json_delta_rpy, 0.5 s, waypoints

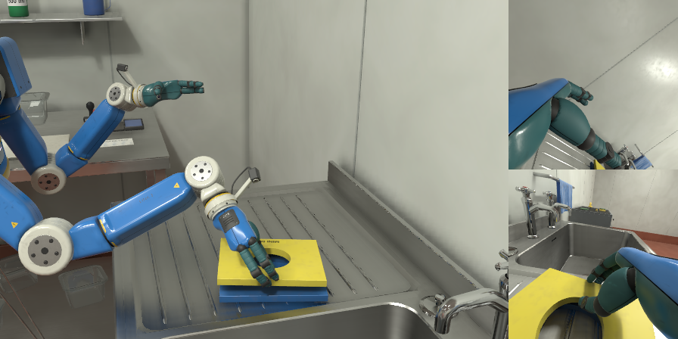R 714 -384 945, 55 -17 -81, -12 -98 13, 30, tips 15 27 124, 21 70 125, 4 75 125. L 564 161 1175, 31 -94 16, -95 -32 -3, 96, tips 15 12 123, 21 -106 124, 4 -106 125. Camera 559 -1248 1473, 13 93 -35, 99 -14 0

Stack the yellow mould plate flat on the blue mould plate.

{"right": {"position": {"x": 1.5, "y": -2.4, "z": -16.8}, "rotation": {"roll": 0.3, "pitch": -0.9, "yaw": 0.0}, "grip": 0.17, "thumb": {"thumb_x": 4.4, "thumb_y": 27.0, "thumb_z": -10.1}, "index": {"index_x": -0.6, "index_y": -13.5, "index_z": -3.9}, "middle": {"middle_x": 0.8, "middle_y": -12.5, "middle_z": -3.8}}, "left": {"position": {"x": -0.6, "y": 0.2, "z": 0.3}, "rotation": {"roll": 0.0, "pitch": -0.1, "yaw": 0.0}}}
